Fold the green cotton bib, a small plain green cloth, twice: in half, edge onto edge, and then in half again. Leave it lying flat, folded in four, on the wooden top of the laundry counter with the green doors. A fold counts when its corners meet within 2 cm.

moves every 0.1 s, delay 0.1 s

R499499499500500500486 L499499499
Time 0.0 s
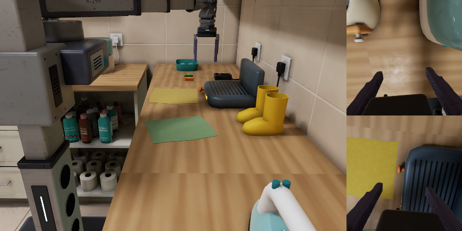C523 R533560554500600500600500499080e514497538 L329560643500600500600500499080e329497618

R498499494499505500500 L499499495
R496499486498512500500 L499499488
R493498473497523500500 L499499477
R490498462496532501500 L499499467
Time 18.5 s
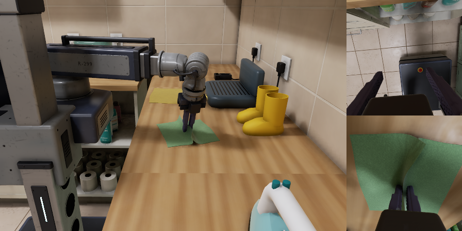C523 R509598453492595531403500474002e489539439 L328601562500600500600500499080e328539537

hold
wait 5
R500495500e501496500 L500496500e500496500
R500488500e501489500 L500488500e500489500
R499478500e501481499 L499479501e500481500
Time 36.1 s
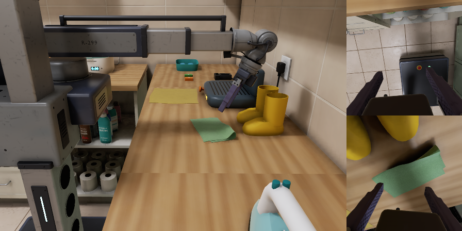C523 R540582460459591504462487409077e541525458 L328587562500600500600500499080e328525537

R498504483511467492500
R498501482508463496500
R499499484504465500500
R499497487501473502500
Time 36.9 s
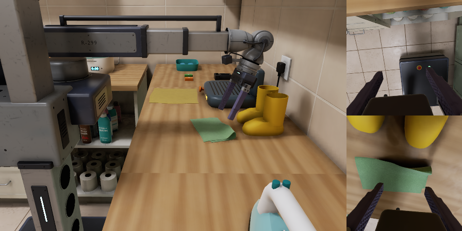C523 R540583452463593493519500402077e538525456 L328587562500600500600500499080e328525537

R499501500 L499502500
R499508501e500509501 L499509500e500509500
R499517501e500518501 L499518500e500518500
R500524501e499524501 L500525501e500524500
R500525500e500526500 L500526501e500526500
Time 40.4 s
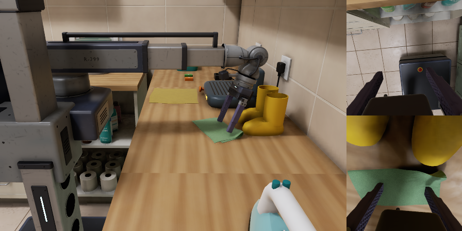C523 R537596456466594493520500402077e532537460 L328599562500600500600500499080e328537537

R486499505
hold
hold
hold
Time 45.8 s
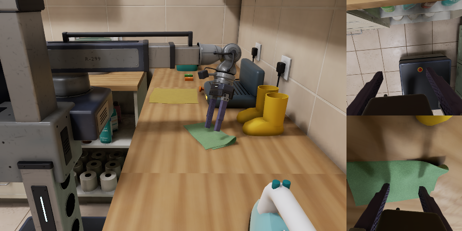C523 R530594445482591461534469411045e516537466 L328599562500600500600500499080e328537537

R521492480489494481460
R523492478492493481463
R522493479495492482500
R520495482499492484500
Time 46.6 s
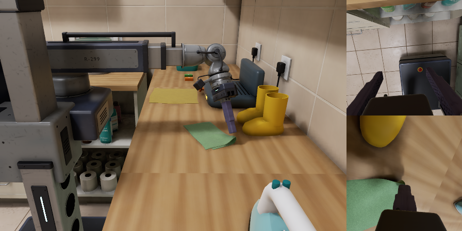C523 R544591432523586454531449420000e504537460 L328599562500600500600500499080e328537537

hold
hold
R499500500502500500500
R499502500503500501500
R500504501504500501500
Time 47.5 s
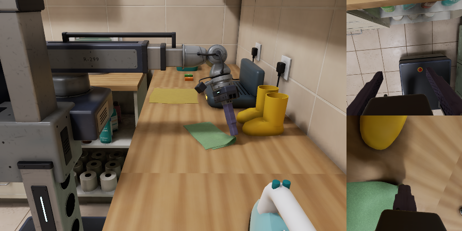C523 R545593432522589461532456416000e506537456 L328599562500600500600500499080e328537537

R504503502504500501500
R505503503505500501500
R505503503505500502500
hold
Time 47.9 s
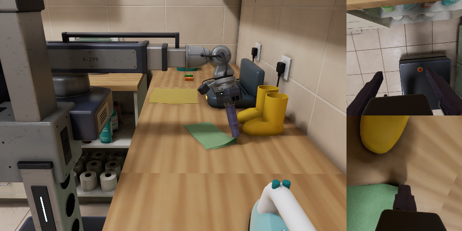C523 R547594433521592467533461414000e509537454 L328599562500600500600500499080e328537537

hold
hold
R500500501502500501500
R502502502504500502500
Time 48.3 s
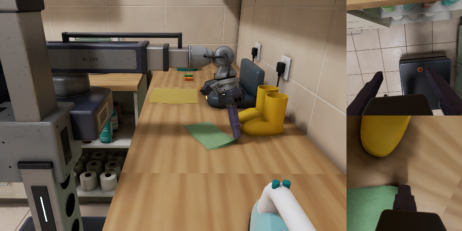C523 R547595433520593468533463413000e510537454 L328599562500600500600500499080e328537537

R504503502506500502500
R504503502506500502500
R503503502507500502500
R503503502507500503500
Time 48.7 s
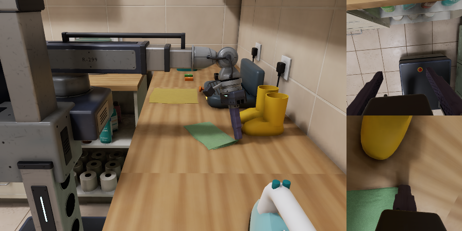C523 R549596434517595475534470411000e513537450 L328599562500600500600500499080e328537537

R502503501507500503500
R502502501507500503500
R500501501
hold
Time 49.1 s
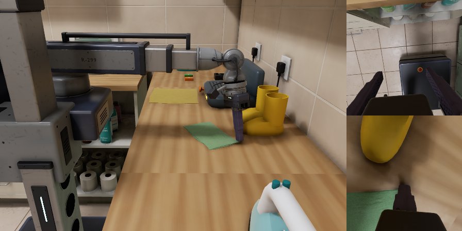C523 R550598434513598484535480409000e516537446 L328599562500600500600500499080e328537537

hold
hold
R500497501494500500500
R499493501488501501500
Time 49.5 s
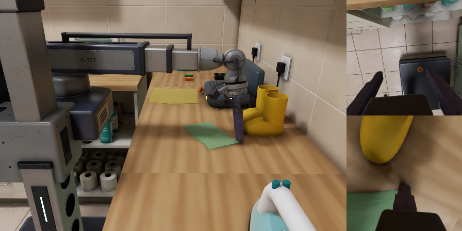C523 R550598434513598483535479409000e516537447 L328599562500600500600500499080e328537537

R497491502483503504500
R496489501483504507500
R497492501489503505500
R499495500495502502500
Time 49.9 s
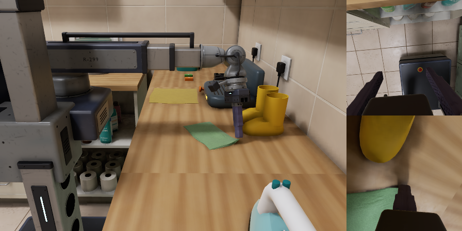C523 R549595435506593463534463413000e520537457 L328599562500600500600500499080e328537537

R499498500
hold
hold
R493497504498502507540
R486495509496503513540
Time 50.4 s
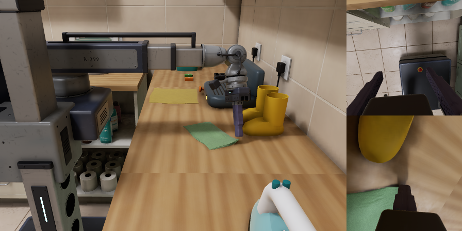C523 R549595435506592462533463413000e521537458 L328599562500600500600500499080e328537537

R478496515499504519540
R471498518505504520540
R468500520511503520540
R467501520514501517540
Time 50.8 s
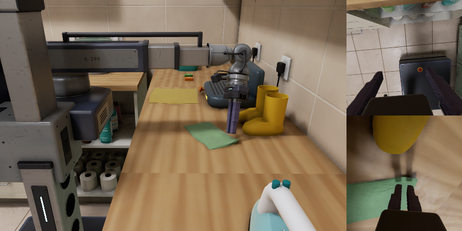C523 R540594440482591463537472411018e526537461 L328599562500600500600500499080e328537537

R471502519516499511540
R475503515516499507540
R483502510512499503536
R490501506508499501500
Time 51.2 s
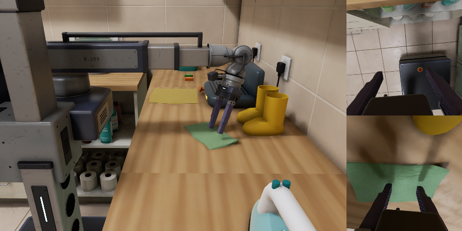C523 R529595446468593482540496409054e523537457 L328599562500600500600500499080e328537537

R496500504504500500500
hold
hold
hold
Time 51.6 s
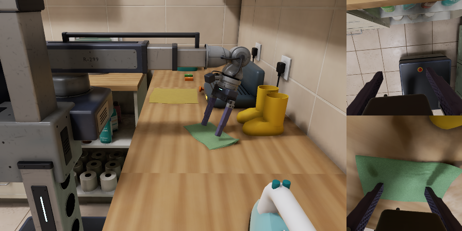C523 R528596448468594486540501408077e523537456 L328599562500600500600500499080e328537537

R499499500500500499500
R499500500501499498500
R499502500501499496500
R500503501502499493500
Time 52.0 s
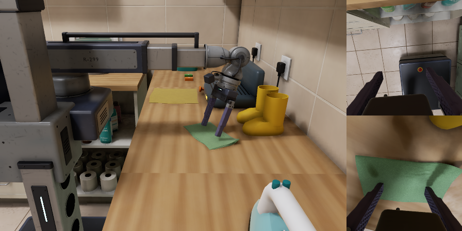C523 R528596447470595487541500409077e521537456 L328599562500600500600500499080e328537537

R500504501503499492500
R500503501503499493500
R500502501502500495500
R500501501501500497500
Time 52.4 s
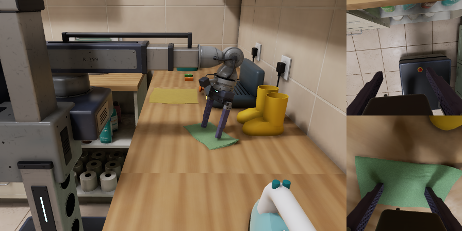C523 R528598448479597490542500409077e516537454 L328599562500600500600500499080e328537537

R500500501501500498500
R500500500501500497500
R500500500502500497500
R499500500502500497500
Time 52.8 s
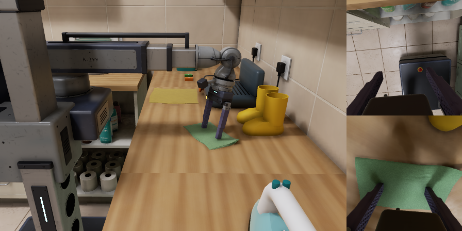C523 R528598448482598492542500409077e514537454 L328599562500600500600500499080e328537537

R500500501502500497500
R500500501501500496500
R500500501501500495500
R500500501502500495500
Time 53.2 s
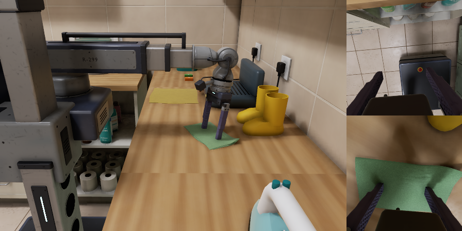C523 R528599448487599494542500409077e511537453 L328599562500600500600500499080e328537537

R501501501503500494500
R500499500499500502500
hold
hold
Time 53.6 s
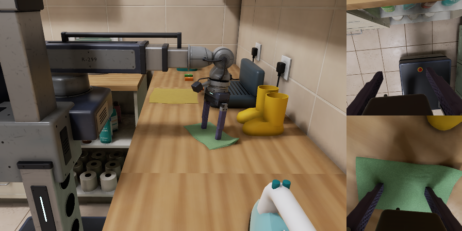C523 R528599448487599494542500409077e511537453 L328599562500600500600500499080e328537537

R499499501
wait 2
R500499501500500500490
R500499501500500500490
R500499501500500500490
R499499500500500500490
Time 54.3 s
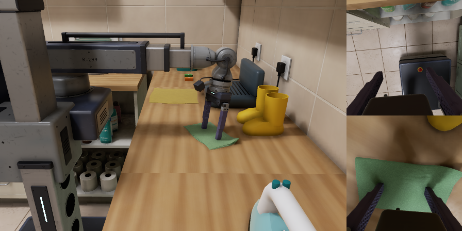C523 R528599448487599494542500409068e511537453 L328599562500600500600500499080e328537537

hold
hold
R500499501500500500494
hold
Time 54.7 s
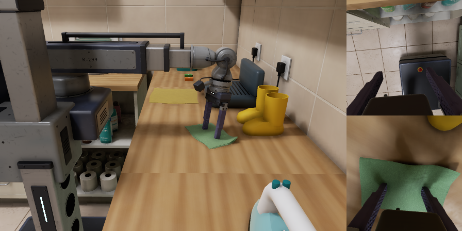C523 R528599448487599494542500409061e511537452 L328599562500600500600500499080e328537537

hold
hold
hold
hold
R500499501500500500490
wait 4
R500499501500500500495
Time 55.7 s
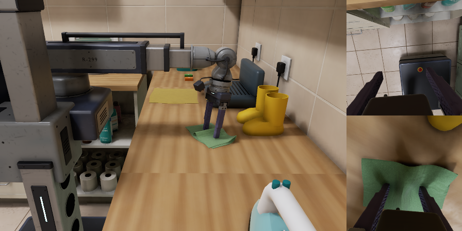C523 R528599448487599494542500409052e511537453 L328599562500600500600500499080e328537537

hold
hold
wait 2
R500499500500500500490
hold
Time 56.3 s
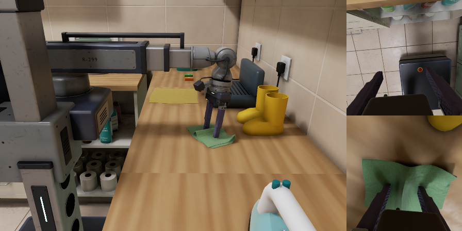C523 R528599448487599494542500409041e511537453 L328599562500600500600500499080e328537537

hold
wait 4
R499498501498500502500
R499497501498500504500
R500497501498500504500
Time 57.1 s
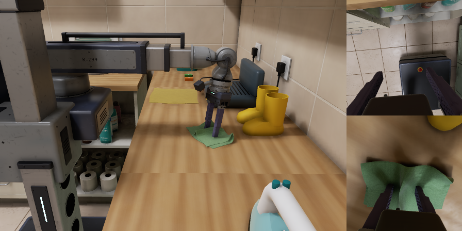C523 R528599448485599493542500409040e512537453 L328599562500600500600500499080e328537537

hold
hold
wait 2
R499499500
R499499500501500499500
